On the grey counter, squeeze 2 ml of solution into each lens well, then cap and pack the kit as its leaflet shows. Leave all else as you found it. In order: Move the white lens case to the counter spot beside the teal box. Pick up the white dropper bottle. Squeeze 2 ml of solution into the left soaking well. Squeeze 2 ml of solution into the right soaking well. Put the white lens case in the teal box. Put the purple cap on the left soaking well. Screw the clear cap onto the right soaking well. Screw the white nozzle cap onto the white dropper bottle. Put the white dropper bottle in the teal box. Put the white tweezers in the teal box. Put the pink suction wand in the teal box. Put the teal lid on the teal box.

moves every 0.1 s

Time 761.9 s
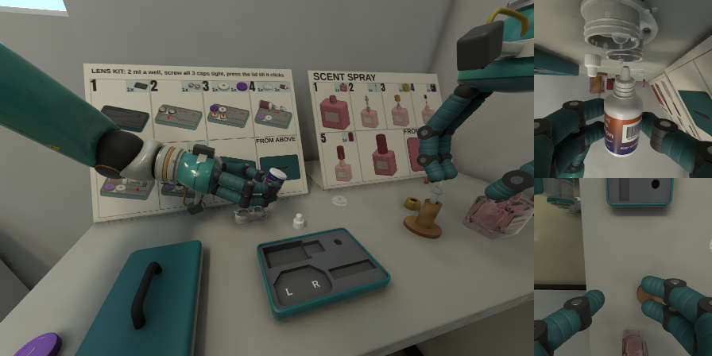C526 R559521295500600500472500596032t500475645i512524647m488524647e627444271 L502538321596527511489500599026t500521645i512479646m488479646e416465277 E486526

hold
hold
hold
hold
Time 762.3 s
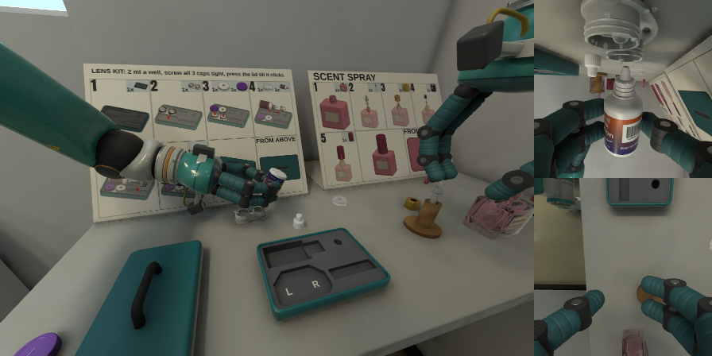C526 R559521295500600500472500596032t500475645i512524647m488524647e627444271 L502538321596527511489500599026t500521645i512479646m488479646e416465277 E486526

hold
hold
hold
hold
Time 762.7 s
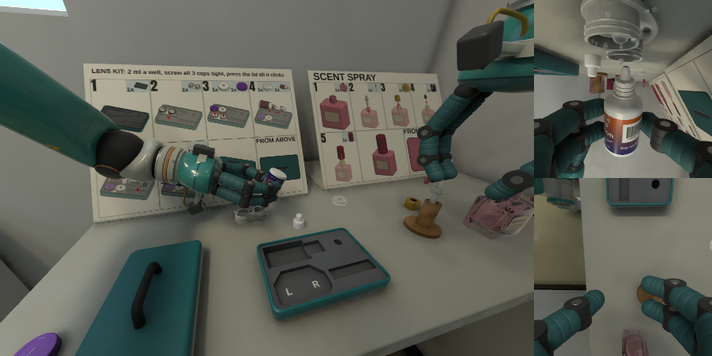C526 R559521295500600500472500596032t500475645i512524647m488524647e627444271 L502538321596527511489500599026t500521645i512479646m488479646e416465277 E486526

hold
hold
hold
hold
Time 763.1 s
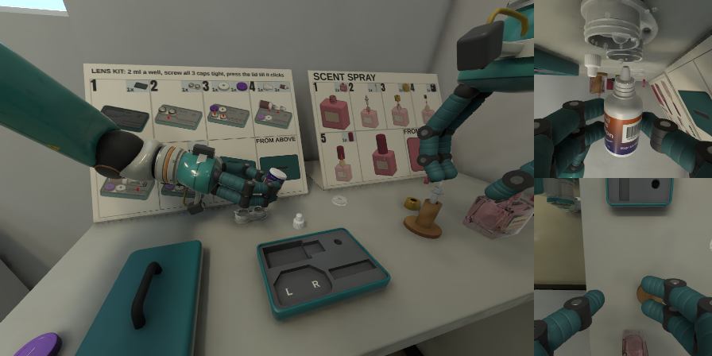C526 R559521295500600500472500596032t500475645i512524647m488524647e627444271 L502538321596527511489500599026t500521645i512479646m488479646e416465277 E486526

hold
hold
hold
hold
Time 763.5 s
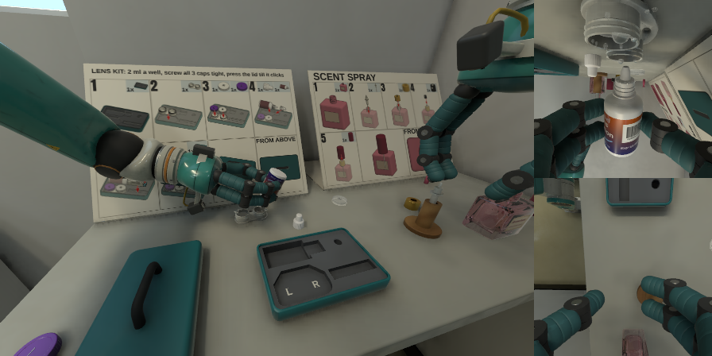C526 R559521295500600500472500596032t500475645i512524647m488524647e627444271 L502538321596527511489500599026t500521645i512479646m488479646e416465277 E486526

hold
hold
hold
hold
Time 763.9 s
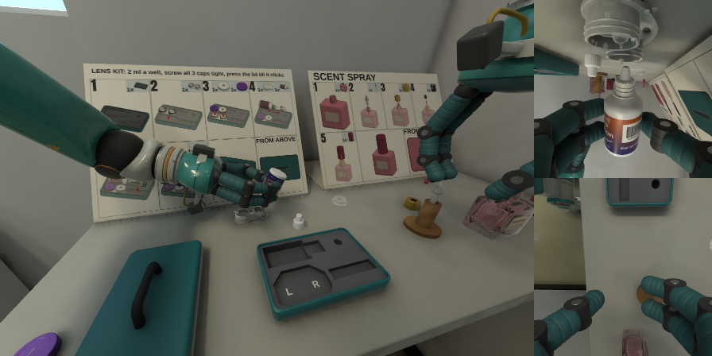C526 R559521295500600500472500596032t500475645i512524647m488524647e627444271 L502538321596527511489500599026t500521645i512479646m488479646e416465277 E486526

hold
hold
hold
hold
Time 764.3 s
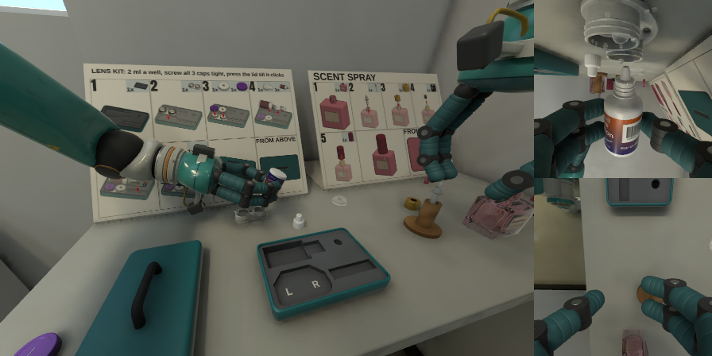C526 R559521295500600500472500596032t500475645i512524647m488524647e627444271 L502538321596527511489500599026t500521645i512479646m488479646e416465277 E486526

hold
hold
hold
hold
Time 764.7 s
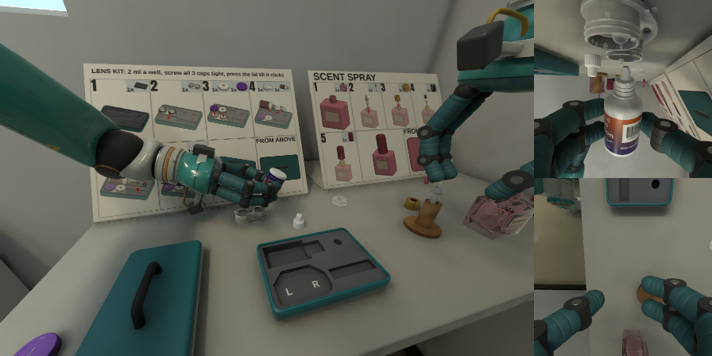C526 R559521295500600500472500596032t500475645i512524647m488524647e627444271 L502538321596527511489500599026t500521645i512479646m488479646e416465277 E486526

hold
hold
hold
hold
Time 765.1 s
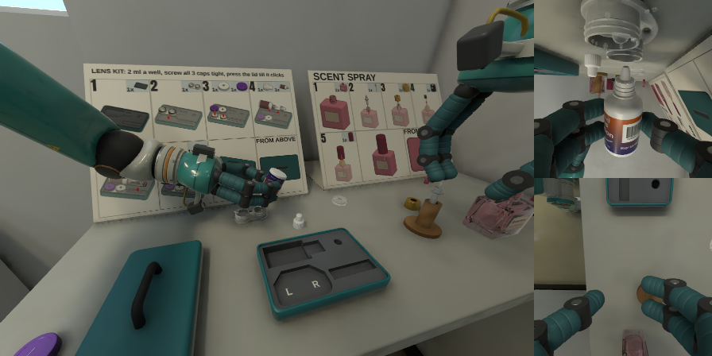C526 R559521295500600500472500596032t500475645i512524647m488524647e627444271 L502538321596527511489500599026t500521645i512479646m488479646e416465277 E486526

hold
hold
hold
hold
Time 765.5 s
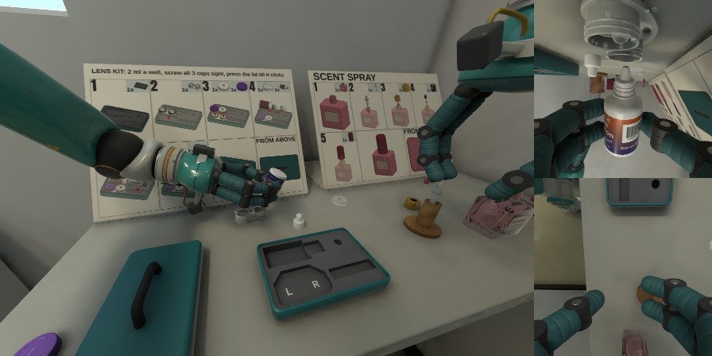C526 R559521295500600500472500596032t500475645i512524647m488524647e627444271 L502538321596527511489500599026t500521645i512479646m488479646e416465277 E486526

hold
hold
hold
hold
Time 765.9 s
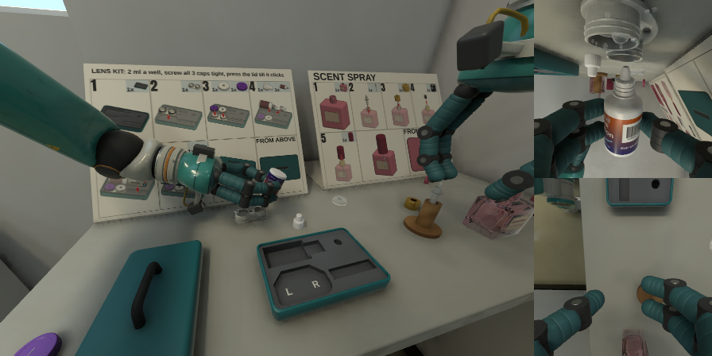C526 R559521295500600500472500596032t500475645i512524647m488524647e627444271 L502538321596527511489500599026t500521645i512479646m488479646e416465277 E486526

hold
hold
hold
hold
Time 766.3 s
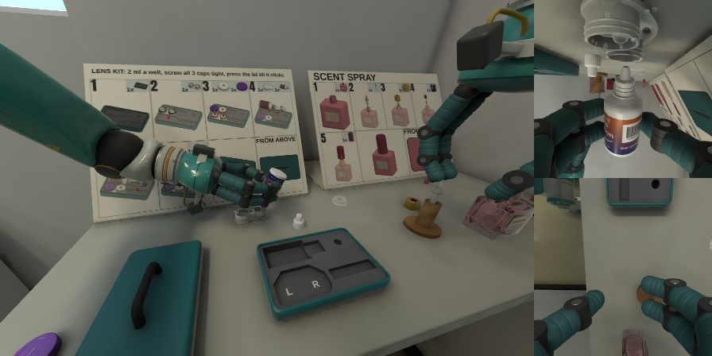C526 R559521295500600500472500596032t500475645i512524647m488524647e627444271 L502538321596527511489500599026t500521645i512479646m488479646e416465277 E486526

hold
hold
hold
hold
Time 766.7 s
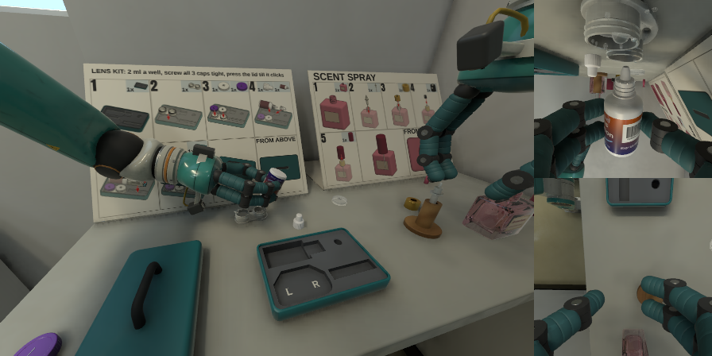C526 R559521295500600500472500596032t500475645i512524647m488524647e627444271 L502538321596527511489500599026t500521645i512479646m488479646e416465277 E486526

hold
hold
hold
hold
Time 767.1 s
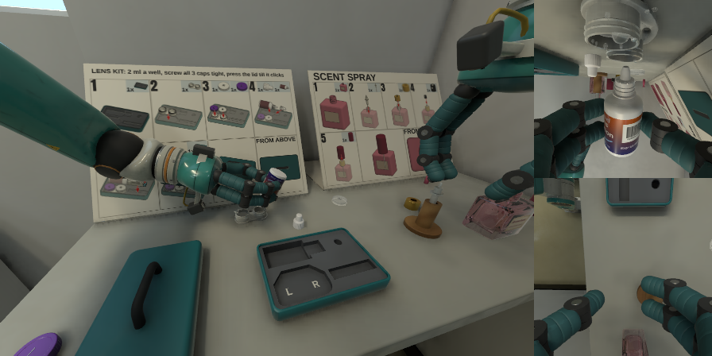C526 R559521295500600500472500596032t500475645i512524647m488524647e627444271 L502538321596527511489500599026t500521645i512479646m488479646e416465277 E486526

hold
hold
hold
hold
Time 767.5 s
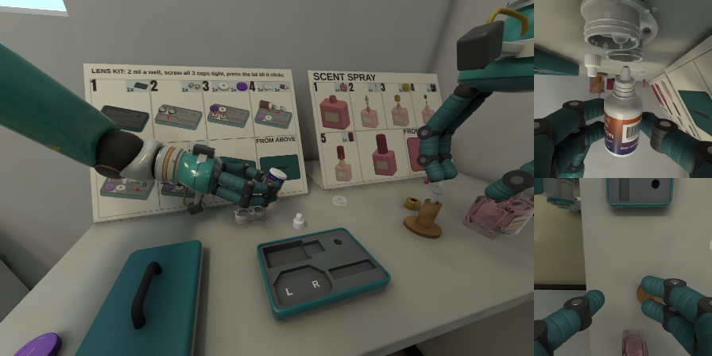C526 R559521295500600500472500596032t500475645i512524647m488524647e627444271 L502538321596527511489500599026t500521645i512479646m488479646e416465277 E486526

hold
hold
hold
hold
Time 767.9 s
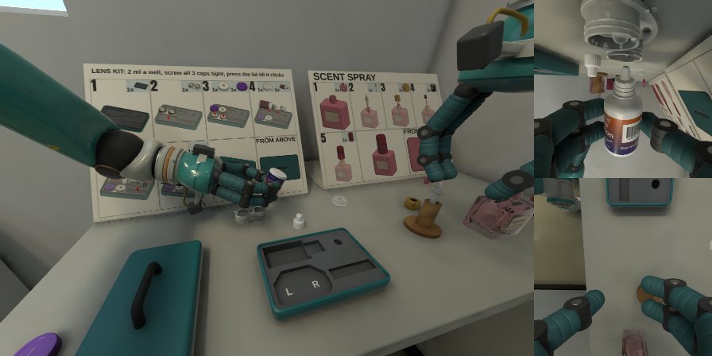C526 R559521295500600500472500596032t500475645i512524647m488524647e627444271 L502538321596527511489500599026t500521645i512479646m488479646e416465277 E486526

hold
hold
hold
hold
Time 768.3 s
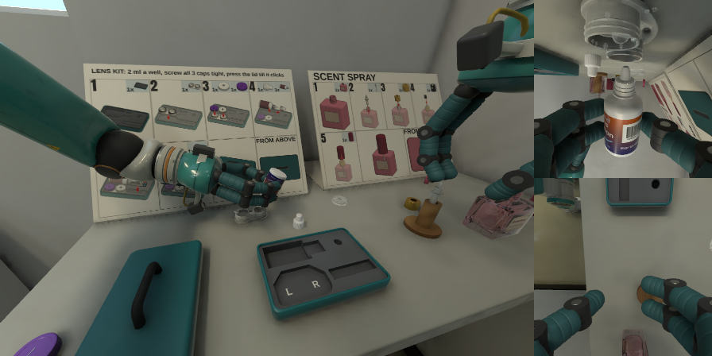C526 R559521295500600500472500596032t500475645i512524647m488524647e627444271 L502538321596527511489500599026t500521645i512479646m488479646e416465277 E486526

hold
hold
hold
hold
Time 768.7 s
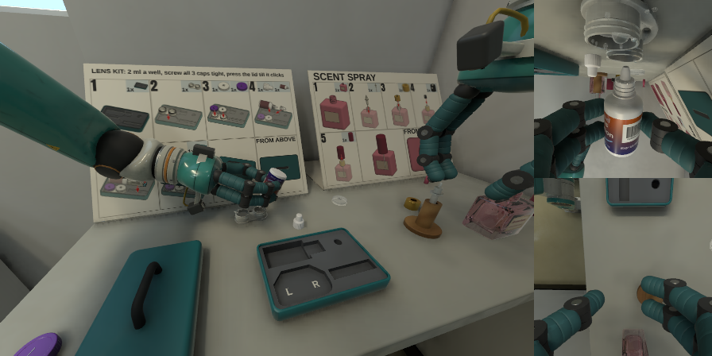C526 R559521295500600500472500596032t500475645i512524647m488524647e627444271 L502538321596527511489500599026t500521645i512479646m488479646e416465277 E486526

hold
hold
hold
hold
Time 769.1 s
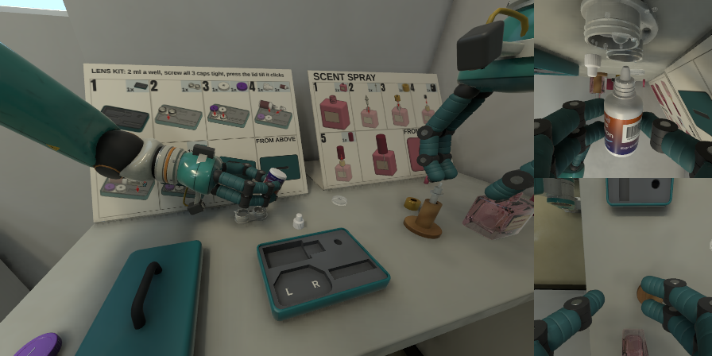C526 R559521295500600500472500596032t500475645i512524647m488524647e627444271 L502538321596527511489500599026t500521645i512479646m488479646e416465277 E486526

hold
hold
hold
hold
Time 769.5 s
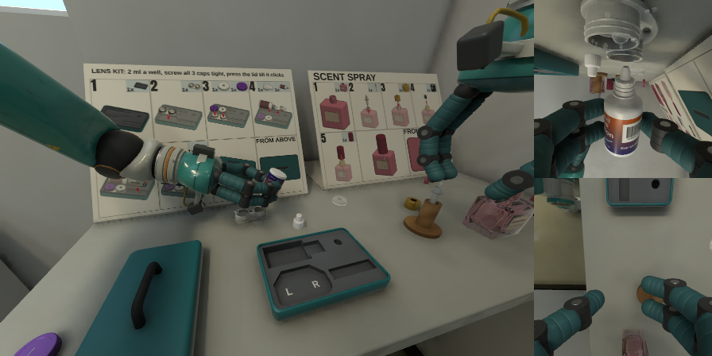C526 R559521295500600500472500596032t500475645i512524647m488524647e627444271 L502538321596527511489500599026t500521645i512479646m488479646e416465277 E486526

hold
hold
hold
hold
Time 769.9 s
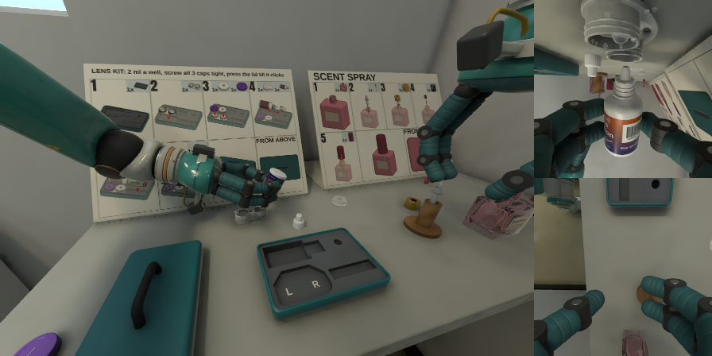C526 R559521295500600500472500596032t500475645i512524647m488524647e627444271 L502538321596527511489500599026t500521645i512479646m488479646e416465277 E486526

hold
hold
hold
hold
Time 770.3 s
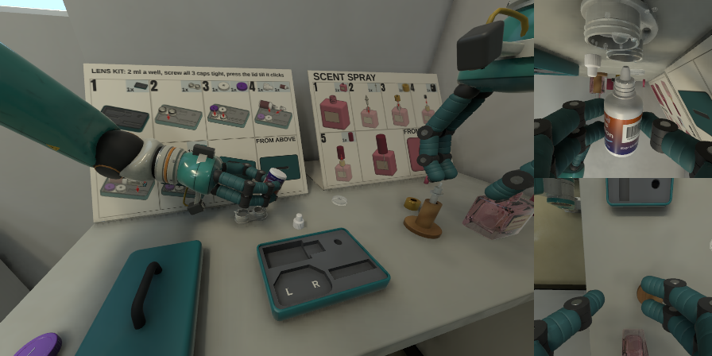C526 R559521295500600500472500596032t500475645i512524647m488524647e627444271 L502538321596527511489500599026t500521645i512479646m488479646e416465277 E486526

hold
hold
hold
hold
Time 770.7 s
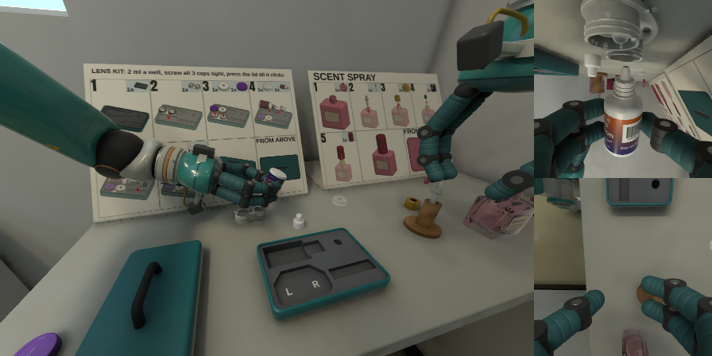C526 R559521295500600500472500596032t500475645i512524647m488524647e627444271 L502538321596527511489500599026t500521645i512479646m488479646e416465277 E486526

hold
hold
hold
hold
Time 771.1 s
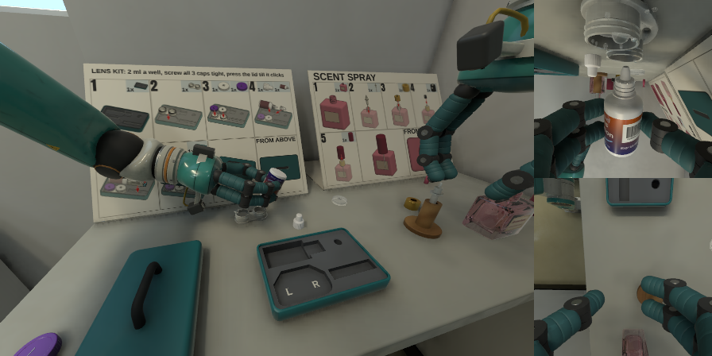C526 R559521295500600500472500596032t500475645i512524647m488524647e627444271 L502538321596527511489500599026t500521645i512479646m488479646e416465277 E486526

hold
hold
hold
hold
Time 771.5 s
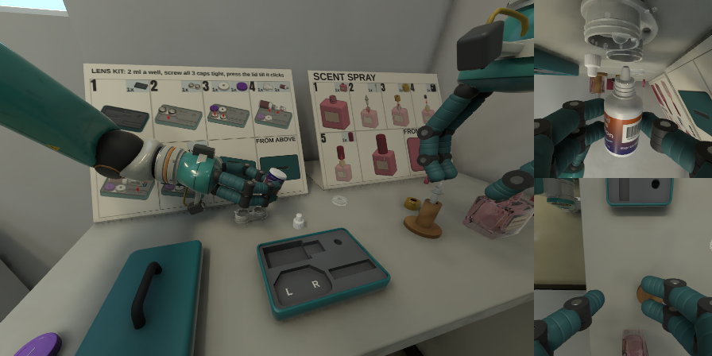C526 R559521295500600500472500596032t500475645i512524647m488524647e627444271 L502538321596527511489500599026t500521645i512479646m488479646e416465277 E486526

hold
hold
hold
hold
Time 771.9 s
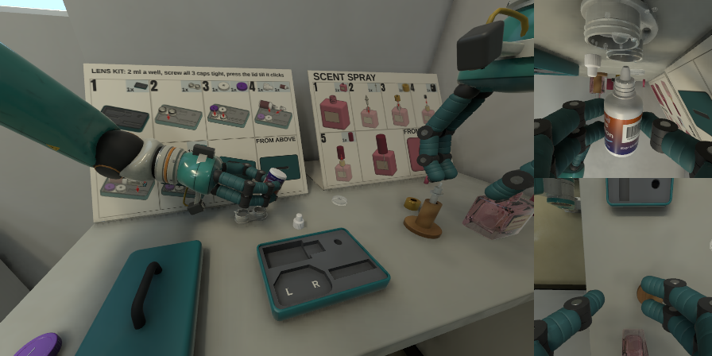C526 R559521295500600500472500596032t500475645i512524647m488524647e627444271 L502538321596527511489500599026t500521645i512479646m488479646e416465277 E486526

Lt500489497m500511496
hold
hold
hold
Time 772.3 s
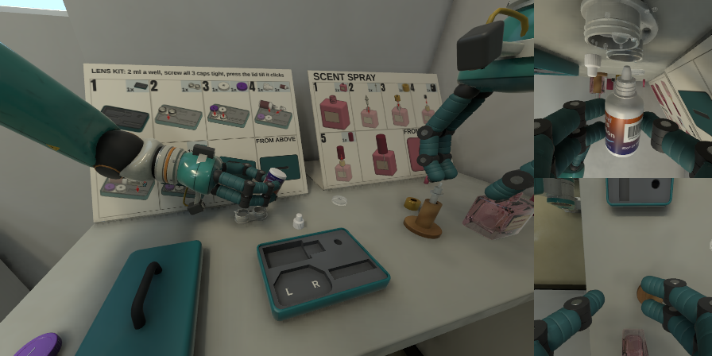C526 R559521295500600500472500596032t500475645i512524647m488524647e627444271 L502538321596527511489500599026t500522646i512479646m488479646e416465277 E486526

hold
hold
hold
hold
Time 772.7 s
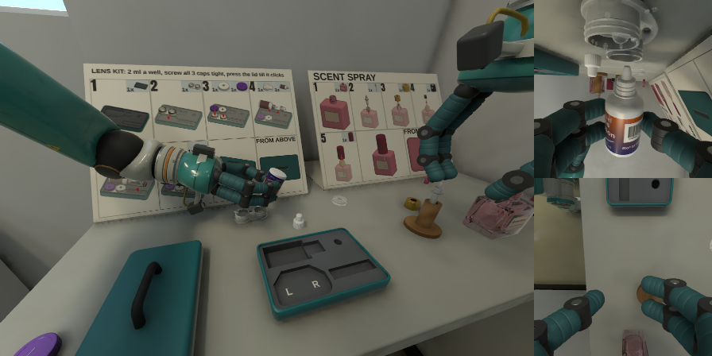C526 R559521295500600500472500596032t500475645i512524647m488524647e627444271 L502538321596527511489500599026t500522646i512479646m488479646e416465277 E486526

hold
hold
hold
hold
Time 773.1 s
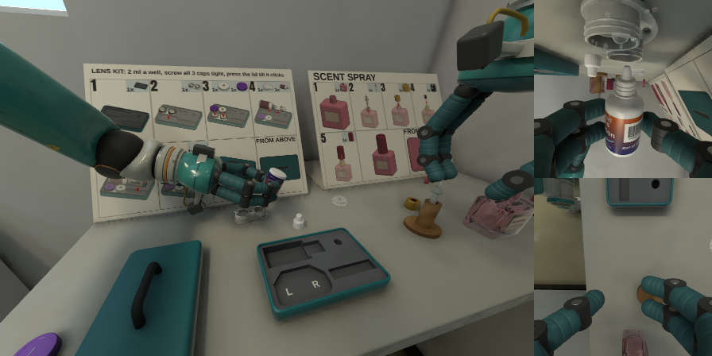C526 R559521295500600500472500596032t500475645i512524647m488524647e627444271 L502538321596527511489500599026t500522646i512479646m488479646e416465277 E486526

hold
hold
hold
hold
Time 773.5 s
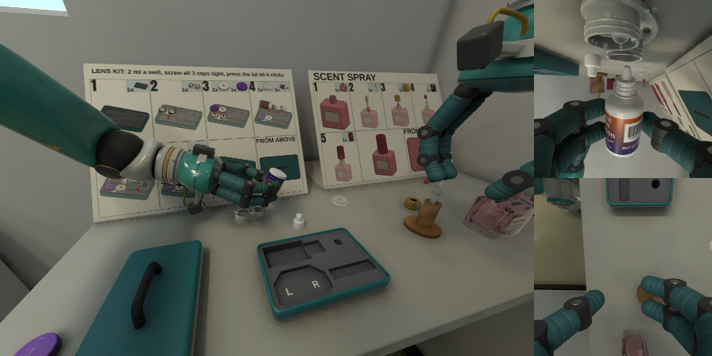C526 R559521295500600500472500596032t500475645i512524647m488524647e627444271 L502538321596527511489500599026t500522646i512479646m488479646e416465277 E486526

hold
hold
hold
hold
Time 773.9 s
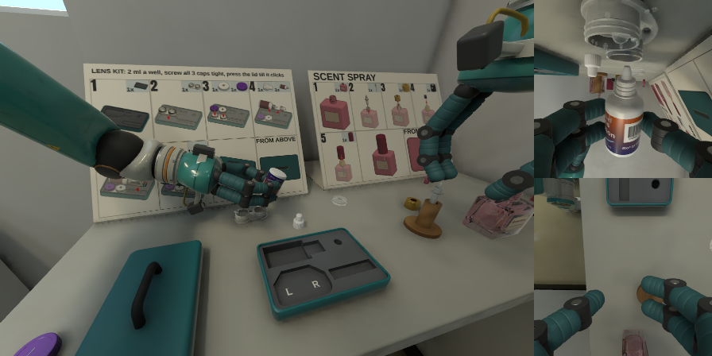C526 R559521295500600500472500596032t500475645i512524647m488524647e627444271 L502538321596527511489500599026t500522646i512479646m488479646e416465277 E486526

Lt500487495m500509497
hold
hold
hold
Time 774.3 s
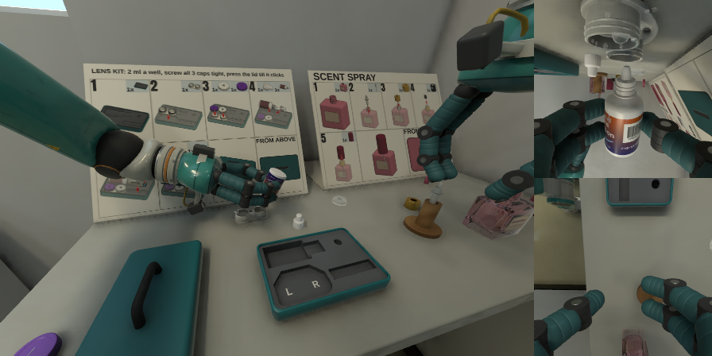C526 R559521295500600500472500596032t500475645i512524647m488524647e627444271 L502538321596527511489500599026t500522645i512479646m488479646e416465277 E486526

hold
hold
hold
hold
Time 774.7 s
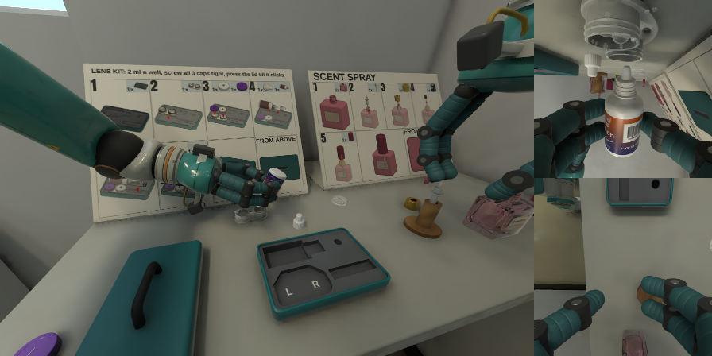C526 R559521295500600500472500596032t500475645i512524647m488524647e627444271 L502538321596527511489500599026t500522645i512479646m488479646e416465277 E486526

hold
hold
hold
hold
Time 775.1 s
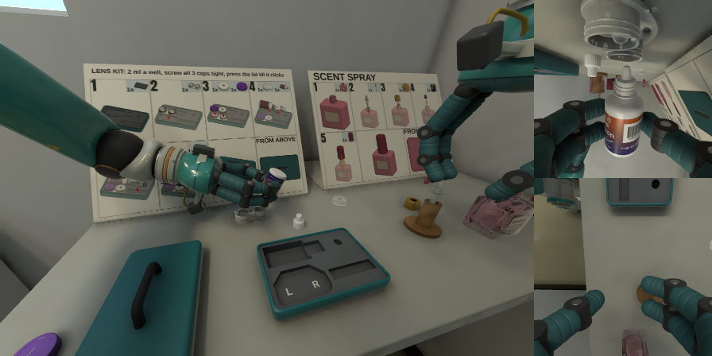C526 R559521295500600500472500596032t500475645i512524647m488524647e627444271 L502538321596527511489500599026t500522645i512479646m488479646e416465277 E486526

hold
hold
hold
hold
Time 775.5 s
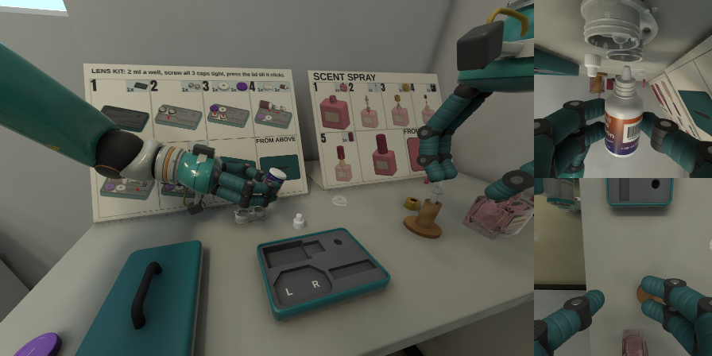C526 R559521295500600500472500596032t500475645i512524647m488524647e627444271 L502538321596527511489500599026t500522645i512479646m488479646e416465277 E486526

hold
hold
hold
hold
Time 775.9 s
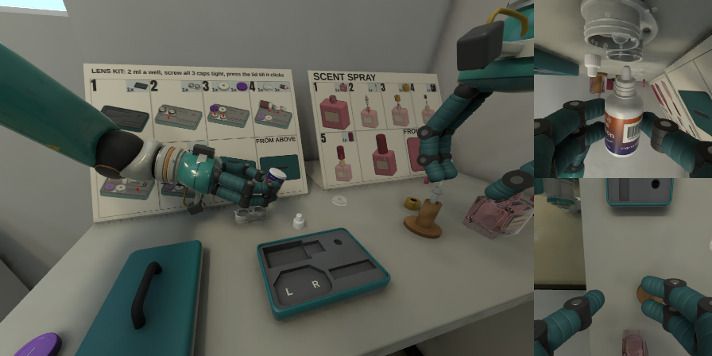C526 R559521295500600500472500596032t500475645i512524647m488524647e627444271 L502538321596527511489500599026t500522645i512479646m488479646e416465277 E486526

hold
hold
hold
hold
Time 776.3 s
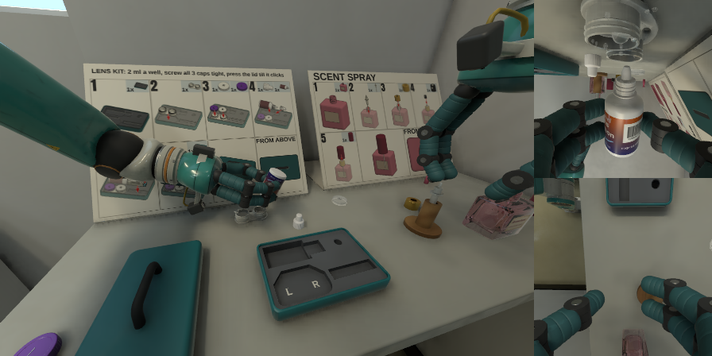C526 R559521295500600500472500596032t500475645i512524647m488524647e627444271 L502538321596527511489500599026t500522645i512479646m488479646e416465277 E486526

hold
hold
hold
hold
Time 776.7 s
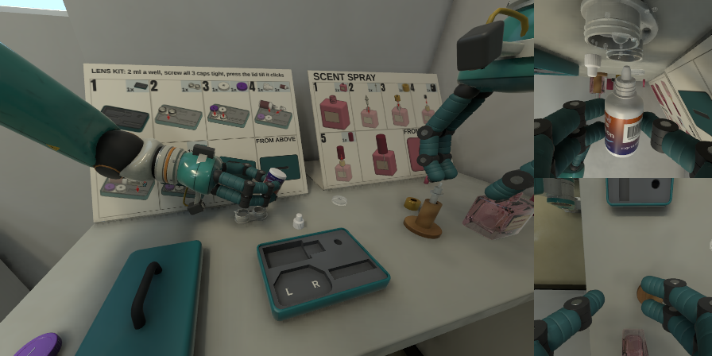C526 R559521295500600500472500596032t500475645i512524647m488524647e627444271 L502538321596527511489500599026t500522645i512479646m488479646e416465277 E486526

hold
hold
hold
hold
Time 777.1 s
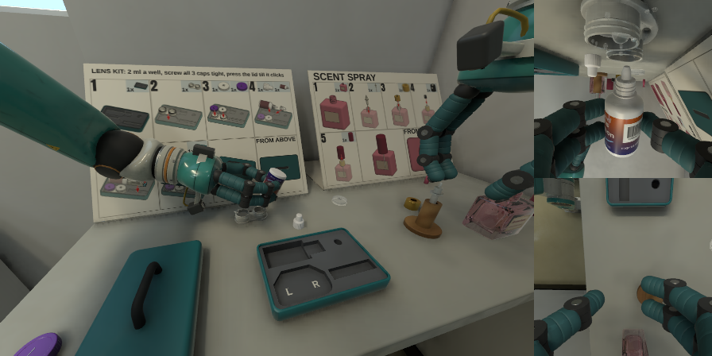C526 R559521295500600500472500596032t500475645i512524647m488524647e627444271 L502538321596527511489500599026t500522645i512479646m488479646e416465277 E486526

hold
hold
hold
hold
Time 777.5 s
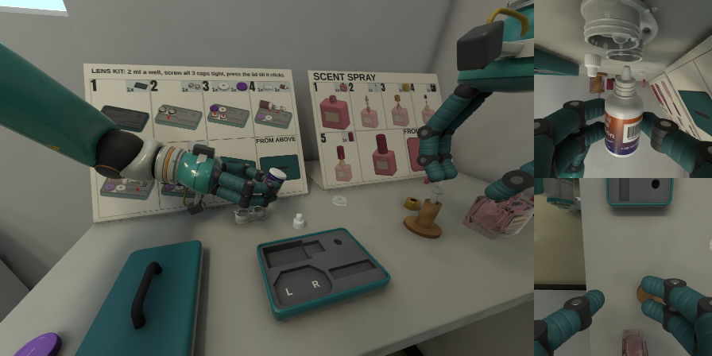C526 R559521295500600500472500596032t500475645i512524647m488524647e627444271 L502538321596527511489500599026t500522645i512479646m488479646e416465277 E486526

hold
hold
hold
hold
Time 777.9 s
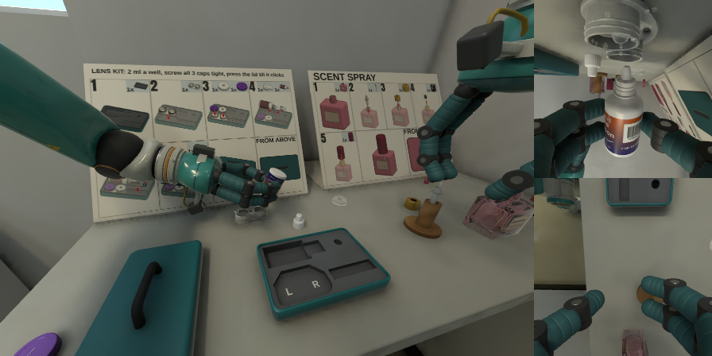C526 R559521295500600500472500596032t500475645i512524647m488524647e627444271 L502538321596527511489500599026t500522645i512479646m488479646e416465277 E486526

hold
hold
hold
hold
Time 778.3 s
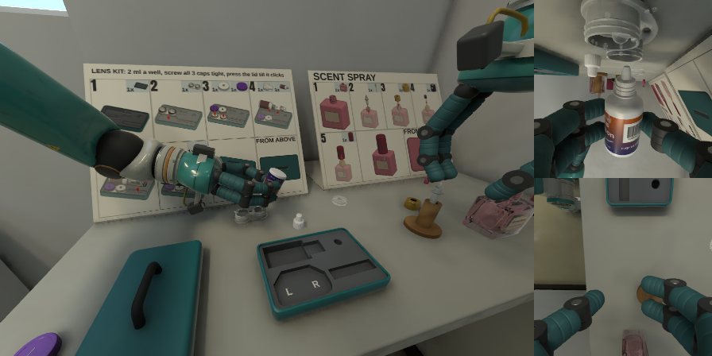C526 R559521295500600500472500596032t500475645i512524647m488524647e627444271 L502538321596527511489500599026t500522645i512479646m488479646e416465277 E486526

hold
hold
hold
hold
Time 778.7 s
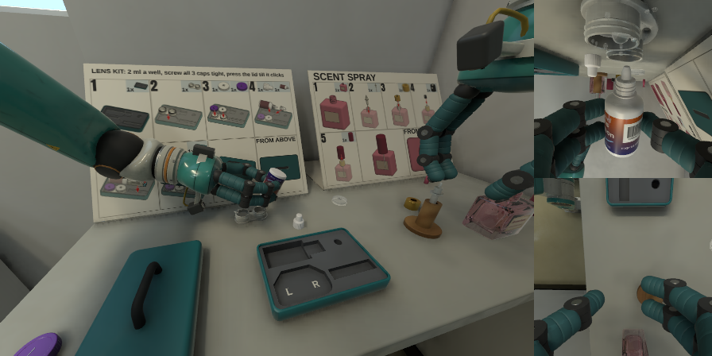C526 R559521295500600500472500596032t500475645i512524647m488524647e627444271 L502538321596527511489500599026t500522645i512479646m488479646e416465277 E486526

hold
hold
hold
hold
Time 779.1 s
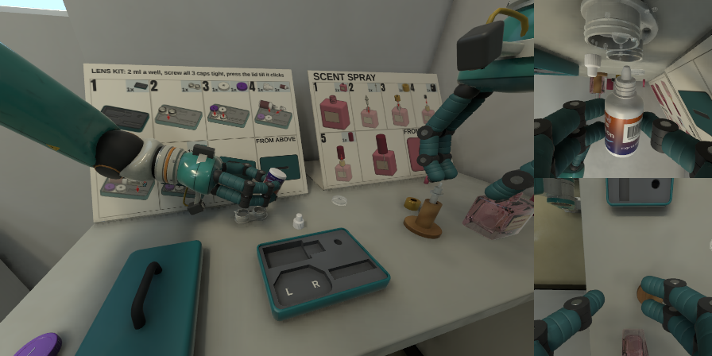C526 R559521295500600500472500596032t500475645i512524647m488524647e627444271 L502538321596527511489500599026t500522645i512479646m488479646e416465277 E486526

hold
hold
hold
hold
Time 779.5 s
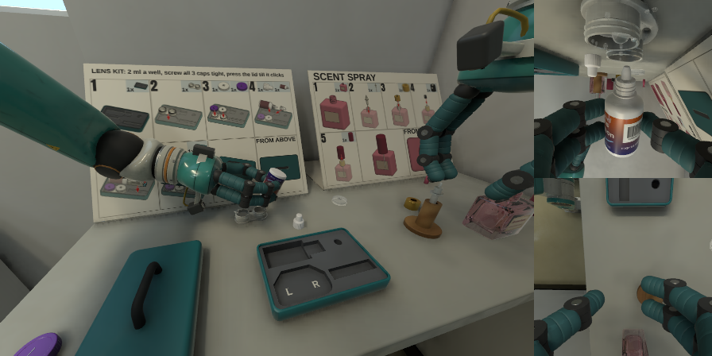C526 R559521295500600500472500596032t500475645i512524647m488524647e627444271 L502538321596527511489500599026t500522645i512479646m488479646e416465277 E486526

hold
hold
hold
hold
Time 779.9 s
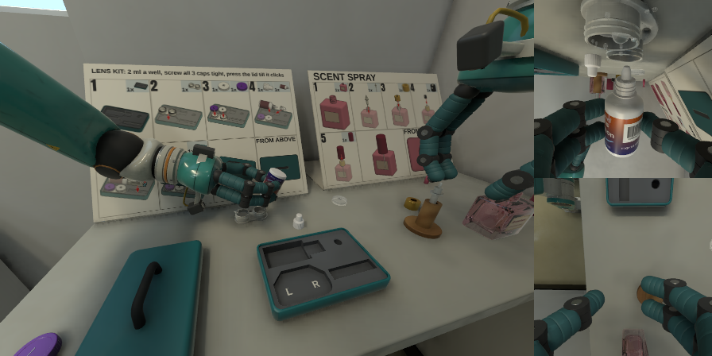C526 R559521295500600500472500596032t500475645i512524647m488524647e627444271 L502538321596527511489500599026t500522645i512479646m488479646e416465277 E486526

hold
hold
hold
hold
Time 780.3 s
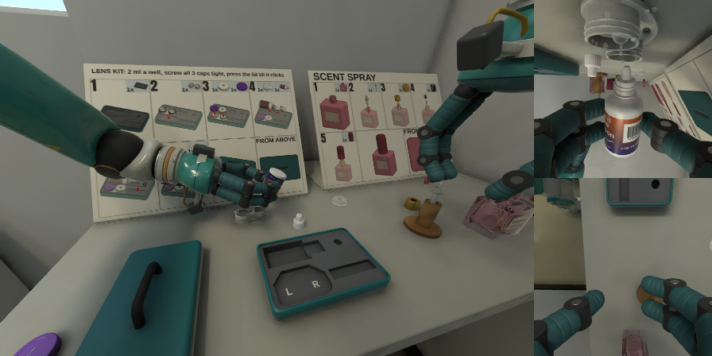C526 R559521295500600500472500596032t500475645i512524647m488524647e627444271 L502538321596527511489500599026t500522645i512479646m488479646e416465277 E486526

hold
hold
hold
hold
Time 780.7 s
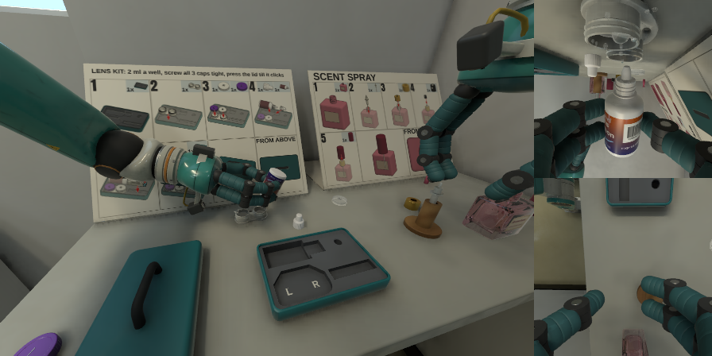C526 R559521295500600500472500596032t500475645i512524647m488524647e627444271 L502538321596527511489500599026t500522645i512479646m488479646e416465277 E486526

Lm500509498
hold
hold
hold
